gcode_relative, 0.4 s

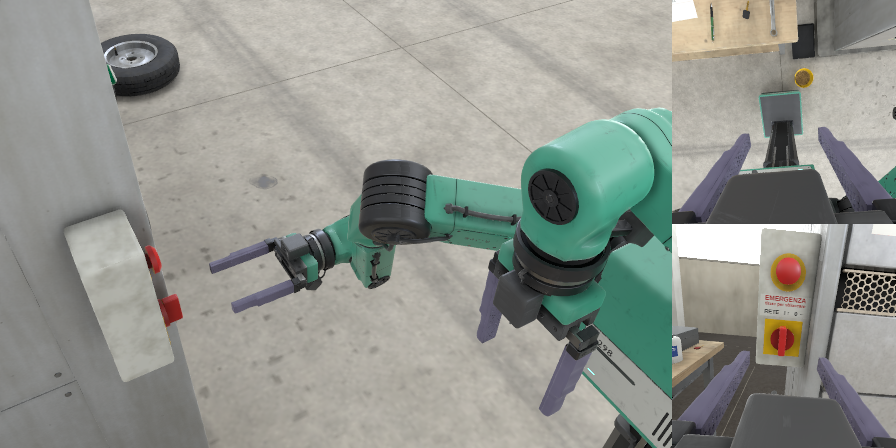R 466 -493 1120, 100 0 2, 0 -100 0, 80. L 326 -54 1378, 0 0 -100, 0 -100 0, 80. Camera 648 163 1902, -35 -62 -70, -87 49 1

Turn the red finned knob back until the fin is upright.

T1 G91 G1 X-13.5 Y0.0 Z-0.3
T2 G91 G1 X0.1 Y-0.3 Z0.0
